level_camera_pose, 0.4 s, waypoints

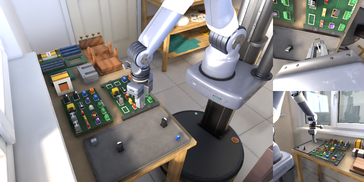R 5 558 563, 0 100 0, 55 0 84, 17. Base. Camera 655, -1 66 75, 100 2 0
R501639391500600500555500584017 B500500500

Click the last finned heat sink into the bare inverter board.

R486648400499600500586501551000
